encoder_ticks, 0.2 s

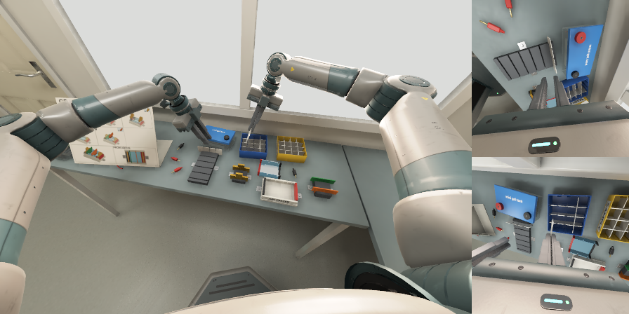R joints 92 36 -89 82 -73 81 -114, 685 -166 164, -5 32 -95, -38 -88 -28, 1. L joints 86 27 -84 89 95 -73 124, 670 32 137, 4 -37 -93, 89 -41 20, 18. Torso joints 654. Camera 135 -12 598, 66 -10 -74, -15 -99 0
3093,2460,1031,2979,1212,2965,754,1,3023,2359,1088,3060,3125,1214,3457,18,654

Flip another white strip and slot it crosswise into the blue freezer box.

3120,2406,979,2926,1133,3012,721,0,3061,2270,1025,2954,3103,1134,3488,18,655
